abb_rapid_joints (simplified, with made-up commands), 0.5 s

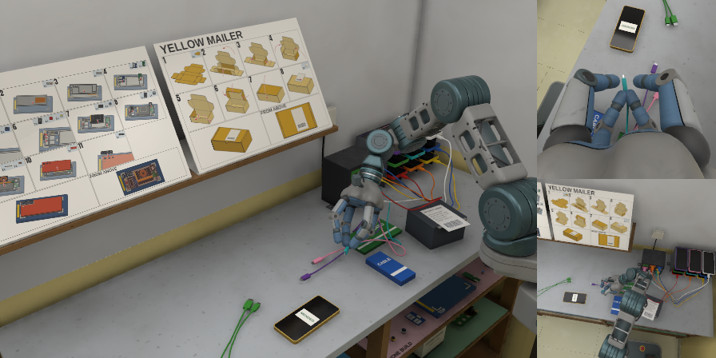R joints 64 43 43 99 -59 50 53, 250 -484 91, 64 21 -74, -27 -83 -48, 16, tips 0 -28 157, 28 0 157, 0 7 157, -9 0 157. Torso joints 578. Base. Camera 1111 220 854, -57 -67 -47, -76 65 -1
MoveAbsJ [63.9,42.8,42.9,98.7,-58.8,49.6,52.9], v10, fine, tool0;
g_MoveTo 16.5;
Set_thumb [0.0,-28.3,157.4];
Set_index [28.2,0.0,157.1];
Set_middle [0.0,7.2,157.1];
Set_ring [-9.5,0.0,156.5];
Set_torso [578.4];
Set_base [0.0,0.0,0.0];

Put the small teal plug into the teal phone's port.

MoveAbsJ [62.1,53.9,24.7,115.1,-60.7,42.4,63.5], v150, fine, tool0;
g_MoveTo 1.7;
Set_thumb [0.0,-28.4,157.4];
Set_index [28.2,0.0,156.9];
Set_middle [0.0,0.7,153.8];
Set_ring [-2.6,1.0,152.8];
Set_base [0.1,0.0,0.0];
